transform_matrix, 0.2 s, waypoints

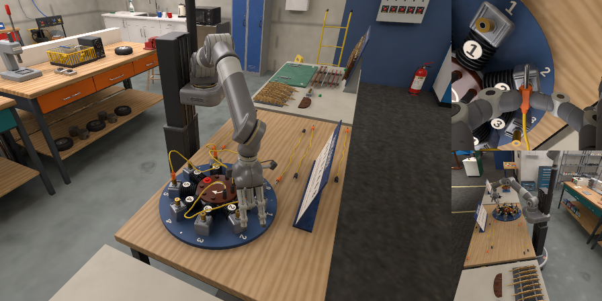R 434 -617 988, -1 1 -100, 50 -87 -1, 7, tips 0 -18 158, 30 104 173, 0 13 160, -30 95 176. Base. Camera 571 -1275 1644, -25 79 -56, 96 29 0
matrix: 0.868 0.496 -0.010 0.434 0.496 -0.868 0.008 -0.617 -0.005 -0.012 -1.000 0.988; gripper: 0.007; thumb: 0.000 -0.018 0.158; index: 0.030 0.104 0.173; middle: 0.000 0.013 0.160; ring: -0.030 0.095 0.176
base: 0.000 0.000 0.000

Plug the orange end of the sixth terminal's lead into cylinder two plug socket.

matrix: 0.870 0.494 -0.005 0.435 0.494 -0.870 -0.004 -0.628 -0.006 0.001 -1.000 0.958; gripper: 0.000; thumb: 0.000 -0.012 0.156; index: 0.030 0.109 0.169; middle: 0.000 0.003 0.155
